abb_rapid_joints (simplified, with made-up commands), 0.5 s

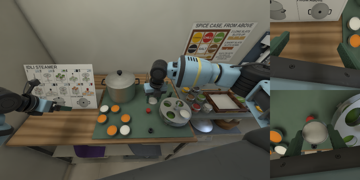R joints 107 41 -95 102 86 -84 64, 492 -193 131, 0 1 -100, -5 -100 -1, 54. L joints 52 47 -20 113 56 -89 9, 531 304 163, 46 -22 -86, -43 -90 0, 110. Torso joints 455. Base. Head -12 45. Camera 164 -17 573, 69 -15 -71, -21 -98 0
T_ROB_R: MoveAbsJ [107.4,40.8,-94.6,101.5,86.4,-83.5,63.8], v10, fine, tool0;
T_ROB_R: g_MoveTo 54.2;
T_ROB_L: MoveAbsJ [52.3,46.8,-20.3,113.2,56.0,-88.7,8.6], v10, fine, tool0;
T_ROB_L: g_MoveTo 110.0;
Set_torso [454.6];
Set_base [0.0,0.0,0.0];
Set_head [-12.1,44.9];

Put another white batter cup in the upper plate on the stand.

T_ROB_R: MoveAbsJ [107.9,55.8,-94.9,103.0,87.2,-82.9,57.6], v300, fine, tool0;
T_ROB_R: g_MoveTo 44.2;
Set_base [-0.2,0.1,0.0];
